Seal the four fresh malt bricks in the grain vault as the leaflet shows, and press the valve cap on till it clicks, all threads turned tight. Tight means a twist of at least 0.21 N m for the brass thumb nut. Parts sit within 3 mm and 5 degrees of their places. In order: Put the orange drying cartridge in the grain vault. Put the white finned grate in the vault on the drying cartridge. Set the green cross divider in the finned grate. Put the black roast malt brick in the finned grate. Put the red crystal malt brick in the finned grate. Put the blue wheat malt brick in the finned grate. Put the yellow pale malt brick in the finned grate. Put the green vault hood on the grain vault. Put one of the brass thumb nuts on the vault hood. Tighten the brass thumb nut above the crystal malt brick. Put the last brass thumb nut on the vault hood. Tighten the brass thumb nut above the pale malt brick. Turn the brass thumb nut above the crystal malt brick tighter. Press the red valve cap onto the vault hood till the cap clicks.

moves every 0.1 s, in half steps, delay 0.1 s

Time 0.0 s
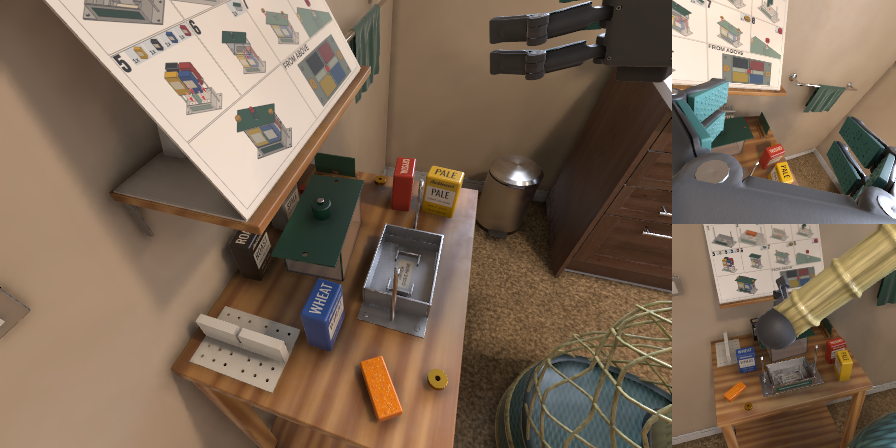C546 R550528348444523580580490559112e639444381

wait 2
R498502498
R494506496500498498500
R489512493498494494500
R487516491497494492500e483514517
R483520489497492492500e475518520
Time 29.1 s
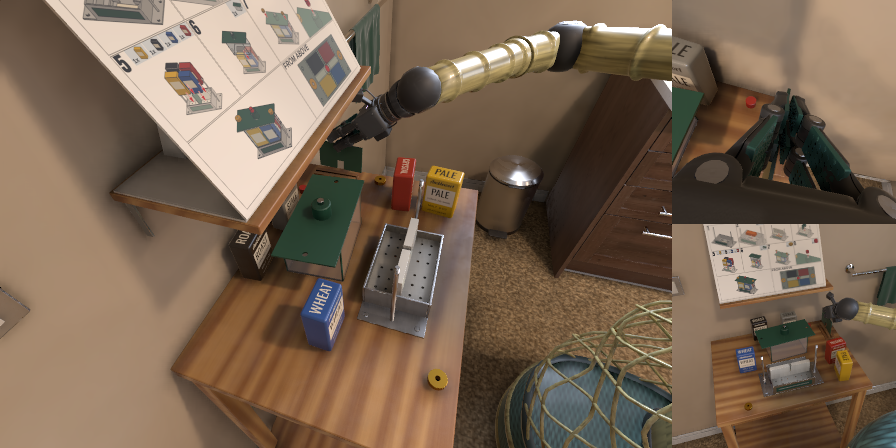C546 R497609427426560531538499593003e642579472

R549456417507510508500e477506487
R541450415504512502500e459492481
R534448412500510496500
R530454406497506492500
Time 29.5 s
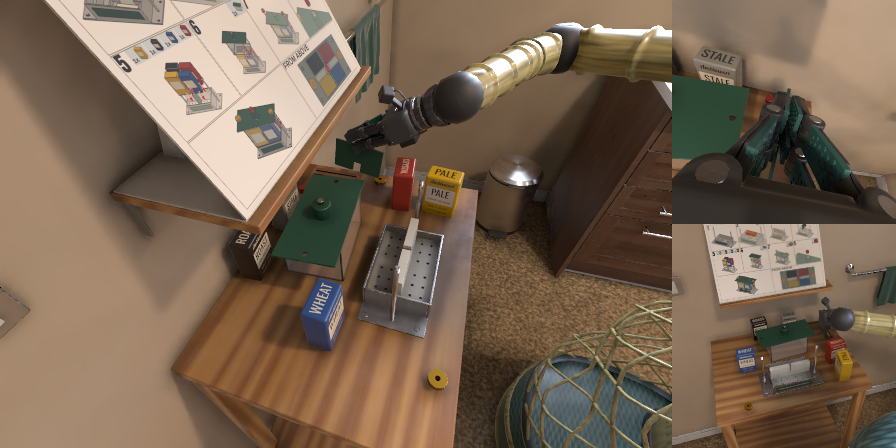C546 R508599409424553538544498590003e638579470

R528470400495500490500
R527488396495496490500
R527500394495494492500e443504458
R527508392495494492500e445514458
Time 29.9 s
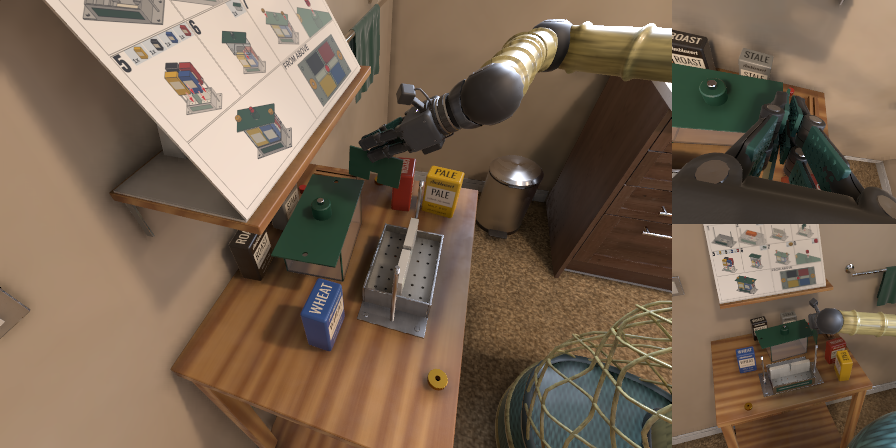C546 R514592388428559537544498590003e626575463

R527514394496492494500e447516453
R527516398496492494500
R528518406498492496500
R523518418498494498500
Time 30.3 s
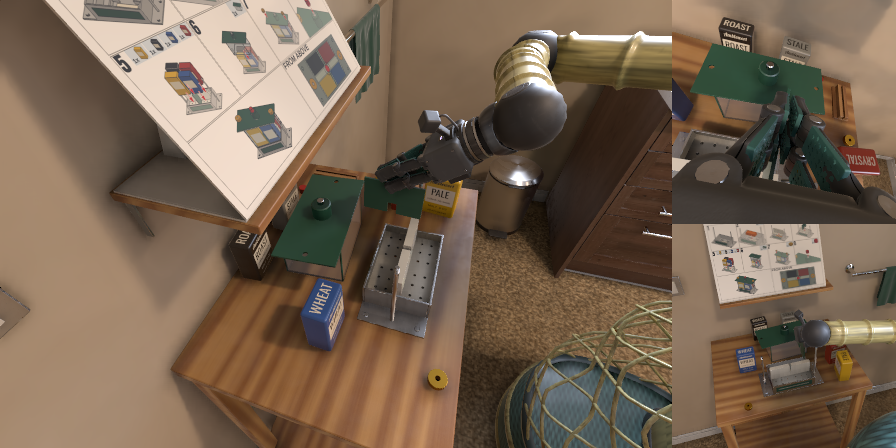C546 R520594368429562532540499592003e614578454

R516514439498496498500
R511510457500496498500
R507506478
R503502492
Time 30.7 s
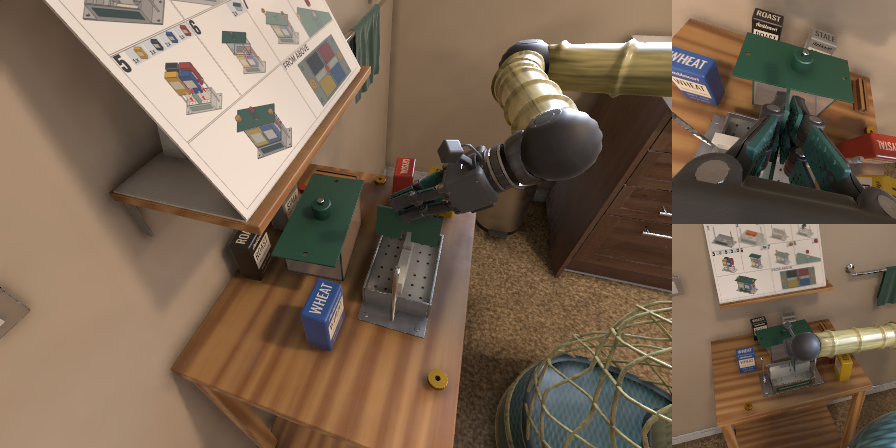C546 R524598352428564528536499593003e607580447

hold
hold
R500510502498500500500
R500522502
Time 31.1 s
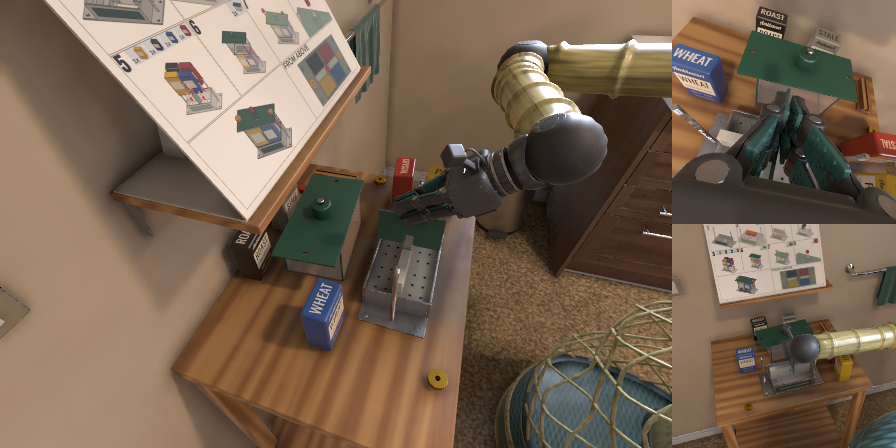C546 R525598350428564528535499593003e606580446

R500536500
R500544500e508532497
R500552500e510536499
R500556500
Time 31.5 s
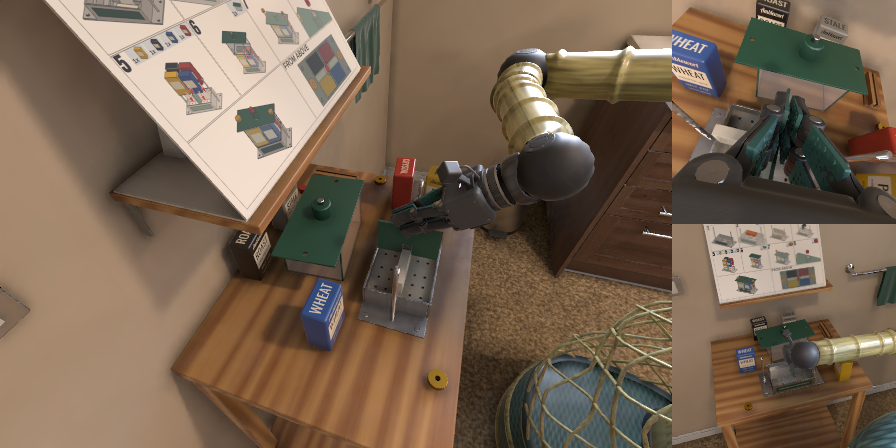C546 R525606351429564527536500593003e608585446

R500542500
R502524498
R502510498
hold
